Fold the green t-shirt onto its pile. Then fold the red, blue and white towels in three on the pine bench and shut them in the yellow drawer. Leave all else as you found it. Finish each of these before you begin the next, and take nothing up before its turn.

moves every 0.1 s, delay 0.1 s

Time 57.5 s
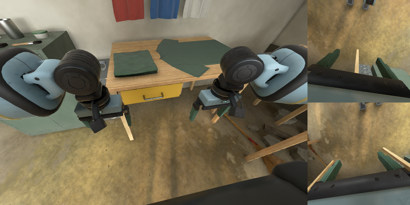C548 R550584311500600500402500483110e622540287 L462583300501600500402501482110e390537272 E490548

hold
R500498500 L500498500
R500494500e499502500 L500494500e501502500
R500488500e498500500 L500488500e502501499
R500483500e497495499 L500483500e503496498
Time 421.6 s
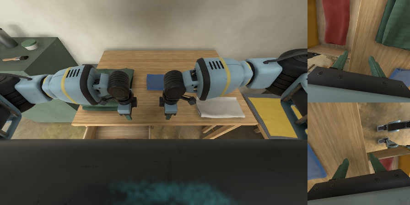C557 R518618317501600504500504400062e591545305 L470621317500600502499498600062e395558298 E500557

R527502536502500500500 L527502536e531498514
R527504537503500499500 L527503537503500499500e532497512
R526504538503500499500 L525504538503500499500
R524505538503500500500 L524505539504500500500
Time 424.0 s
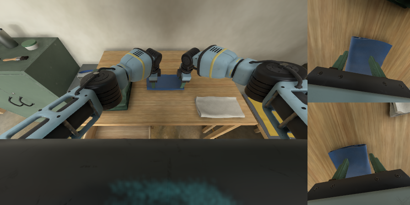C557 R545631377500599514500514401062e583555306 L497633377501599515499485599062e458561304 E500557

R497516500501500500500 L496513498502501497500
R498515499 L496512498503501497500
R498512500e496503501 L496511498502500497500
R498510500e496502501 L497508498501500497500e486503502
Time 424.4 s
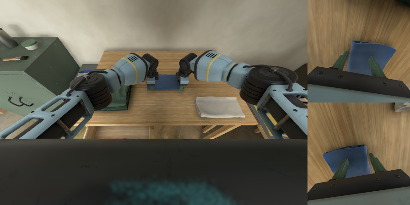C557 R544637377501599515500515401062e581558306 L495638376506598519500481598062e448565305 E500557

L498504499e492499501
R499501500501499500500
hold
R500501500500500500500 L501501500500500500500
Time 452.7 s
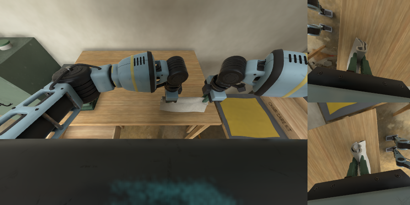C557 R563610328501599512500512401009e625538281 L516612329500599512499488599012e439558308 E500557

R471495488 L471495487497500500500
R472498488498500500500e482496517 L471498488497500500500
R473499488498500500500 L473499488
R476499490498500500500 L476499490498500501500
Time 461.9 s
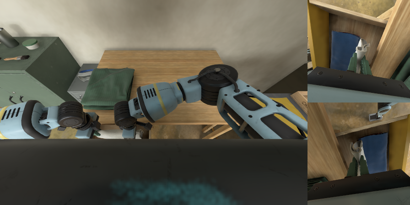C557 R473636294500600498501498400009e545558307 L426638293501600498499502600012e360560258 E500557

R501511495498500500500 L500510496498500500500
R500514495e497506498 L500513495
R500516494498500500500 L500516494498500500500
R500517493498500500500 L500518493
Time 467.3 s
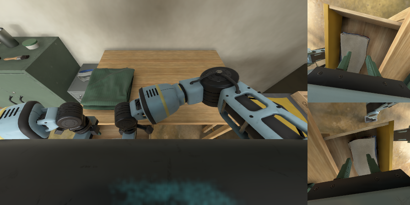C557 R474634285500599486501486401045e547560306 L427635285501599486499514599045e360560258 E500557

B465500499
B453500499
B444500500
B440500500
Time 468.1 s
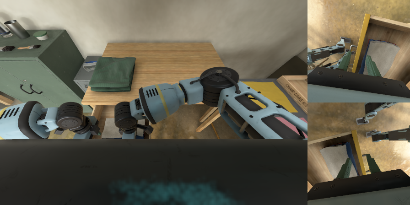C557 R474634285500599486501486401045e547560307 L427635285500599486499514599045e360560258 E500557

B475500500
B490500500
hold
hold
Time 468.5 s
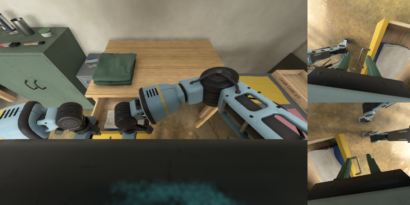C557 R474633285500599486501486401045e547560308 L427635285500599486499514599045e360560259 E500557

R500500500
hold
hold
hold
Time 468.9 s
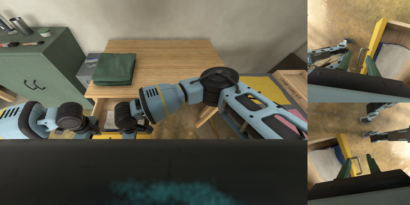C557 R474633285500599486501486401045e547560307 L427635285500599486499514599045e360560258 E500557

hold
R503500500500500500515 L501502500501500500489
R506500500 L502503499
R512499501501500500500 L503506499502500499500
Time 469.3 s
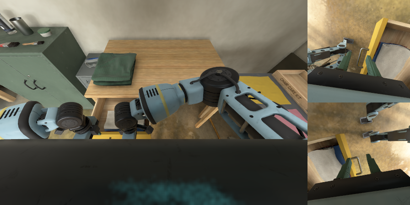C557 R474633285500599486501486401046e547560307 L427636285500599486499514599044e360560258 E500557

R518499501502500500500 L505509500504500499500
R524499501502500500500 L506512499505500499500
R527499501503500500500 L507514498506500498500
R530498502503500500500 L508515498506500498500
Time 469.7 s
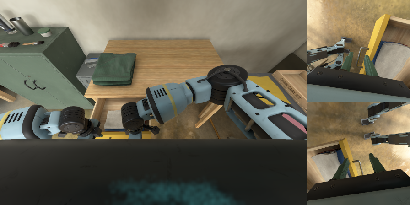C557 R482633285500599488501488401060e554559308 L429639284502600491499509600034e361562258 E500557

R531498501503500500500 L508515498506499499500
R531499501e527491501 L508514498507499499500
R531499501502500499500 L508514497507500498500
R530498502503500499500 L508513496509501497500
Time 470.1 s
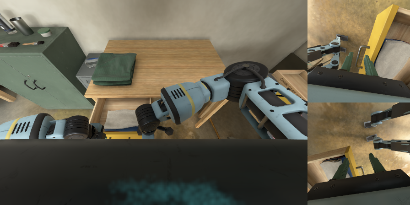C557 R495632286500600492501492400060e566556309 L432646283504600501499499600034e361565257 E500557

R530499501503500500500 L508513496511501496500
R531499501503500500500 L508512495513500495500
R531499501503500500500 L508512495514500495500
R531498502503500500500 L508511495514501495500
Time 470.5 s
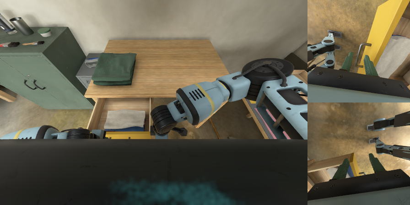C557 R508632286500600497501497400060e578554308 L435651282509598516499484599034e361569253 E500557

R531498502503500499500 L508510496515501495500
R531499501502500499500 L508509498516501495500
R530499501502500500500 L508508499516502496500
R530498502503500500500e529491488 L508506500517502496500
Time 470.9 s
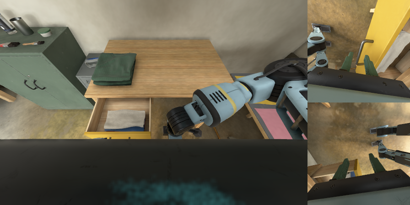C557 R521631287500600502501502400060e591551304 L439656280517592537499463593034e361573247 E500557

R529498502503500500500e527490488 L507505501517502496500
R525499501502500500500 L506504501515502496500
R521499500502500499500 L505503502512501497500
R514499501 L504501502509501498500
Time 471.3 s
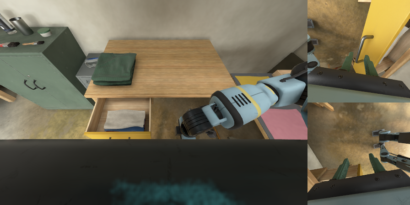C557 R533630287500600505501505400060e603548298 L442658279523580556499443582034e362577241 E500557

R508500501 L502501501505501499500
R504500501500500500500 L500500501502500499500
R501500500
L500500500
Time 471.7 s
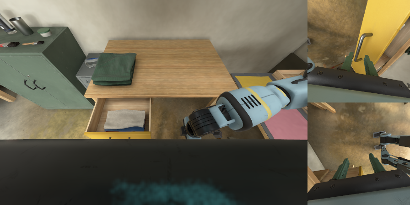C557 R537630288500600507501507400060e607547296 L443658280525574563498436577034e362579240 E500557

hold
L500501500500500500496
L501504503
L502509507e505505507
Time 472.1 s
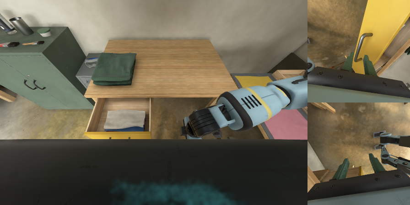C557 R537630288500600507501507400060e607547296 L443659280525574563498436577030e362579240 E500557

L503513511501500501500
L504514513
L504515513
L504514512
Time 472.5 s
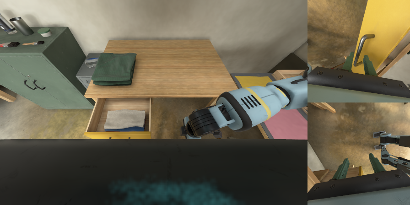C557 R537630288500600507501507400060e607547296 L445664285525573563498435576030e365583243 E500557

L504511510
L503508507
L502505504
hold
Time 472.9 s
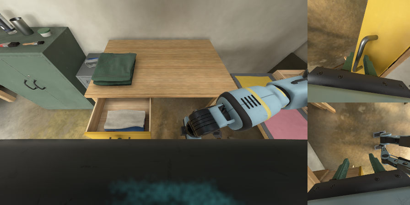C557 R537630288500600507501507400060e607547296 L446669288525573563498435576030e368586245 E500557

hold
hold
L500499500500500500470
hold
L500500500
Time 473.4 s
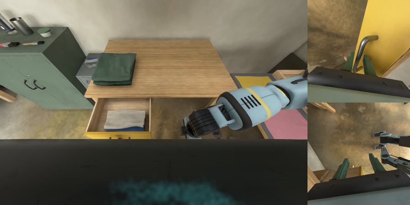C557 R537630288500600507501507400060e607547296 L446669289525573563498435576020e368587245 E500557

hold
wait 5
L500499502
L500499504
L500499506
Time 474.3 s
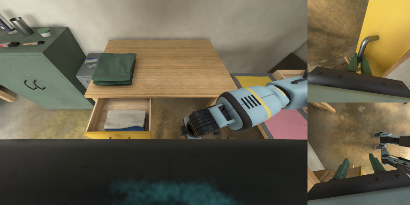C557 R537630288500600507501507400060e607547296 L446669289525574563499435576012e368587245 E500557

L500499508
L500499510
L500499513
L500499515
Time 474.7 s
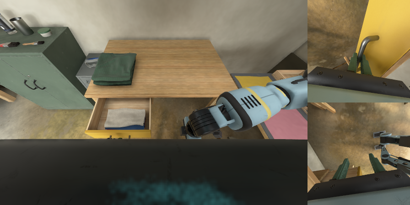C557 R537630288500600507501507400060e607547296 L446669291525574563499435576012e368587247 E500557

L500499518
L500499521
L500499523
L500499525
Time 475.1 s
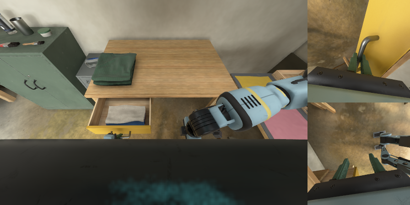C557 R537630288500600507501507400060e607547296 L446669299525574563499436576012e369586250 E500557

L500499527
L500499530
L500499531
L500498531
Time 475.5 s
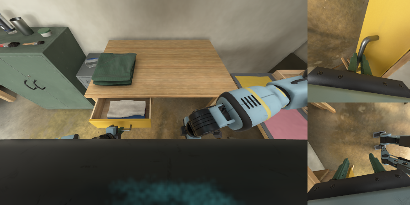C557 R537630288500600507501507400060e607547296 L446669310525574563499436576012e371586255 E500557

L500498530
L500498530
L500498529
L500498528
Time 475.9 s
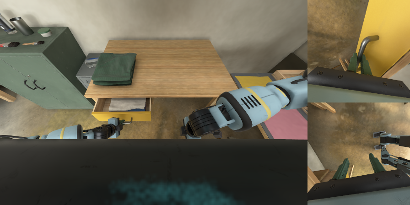C557 R537630288500600507501507400060e607547296 L446669323525574562499436577012e374586261 E500557

L500498526
L500498524
L500498523
L500498522
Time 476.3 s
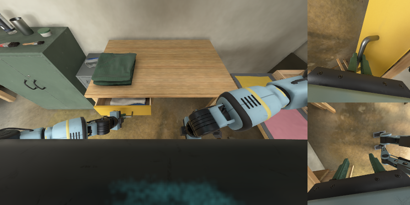C557 R537630288500600507501507400060e607547296 L446669334525574562499436577012e377585266 E500557

L500498519
L500498517
L500498515
L500498513
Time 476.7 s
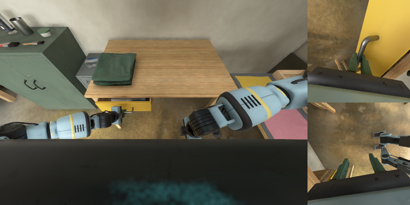C557 R537630288500600507501507400060e607547296 L446670343525574562499436577012e380585271 E500557

L500498511
L500498510
L500498508
L500498507
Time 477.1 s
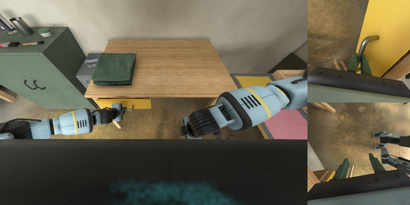C557 R537630288500600507501507400060e607547296 L446670348525574562499436577012e382585274 E500557

L500498506
L500498505
hold
hold
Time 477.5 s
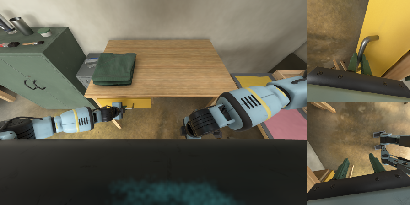C557 R537630288500600507501507400060e607547296 L446670350525574562499436577012e383584275 E500557

hold
L500498502
L500497503
L500497504
L500497504
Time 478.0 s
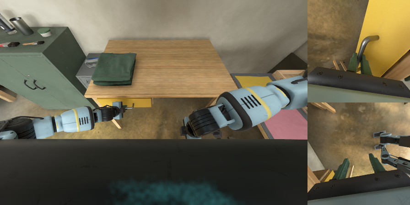C557 R537630288500600507501507400060e607547296 L446670351525574563499436577012e384584275 E500557

L500497504
L500497503
L500497503
L500497503
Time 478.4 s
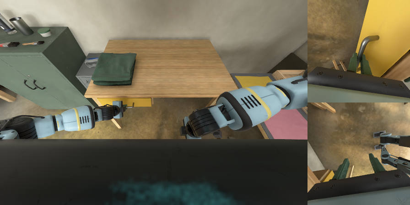C557 R537630288500600507501507400060e607547296 L446670352525574563499436577012e384584276 E500557

hold
L500497502
L500497502
L500497503
L500497504
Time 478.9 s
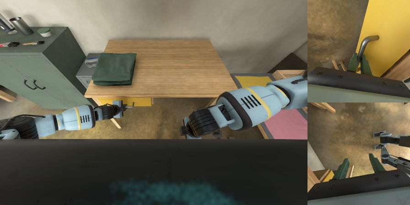C557 R537630288500600507501507400060e607547296 L446670353525574563499436577012e385584277 E500557

L500497505
L500497506
L500499500500500500500
hold
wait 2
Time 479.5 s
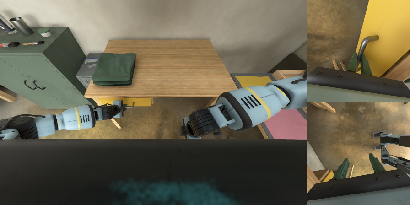C557 R537630288500600507501507400060e607547296 L446670353525574562499436577012e385584277 E500557

hold
hold
L500500500
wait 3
L500500500500500500518
hold
hold
